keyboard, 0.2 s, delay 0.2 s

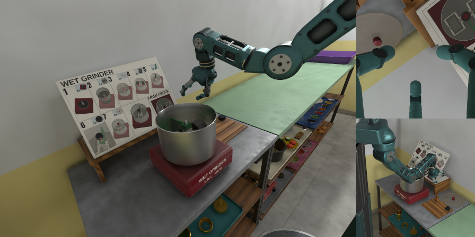R 26 283 741, -49 76 44, -74 -62 26, 66, tips 0 -41 152, 36 21 152, -36 21 152. Base. Camera 514, -6 49 87, 99 12 0

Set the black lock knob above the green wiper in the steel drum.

> d17 f12 w11 i4 q11 l8 x1
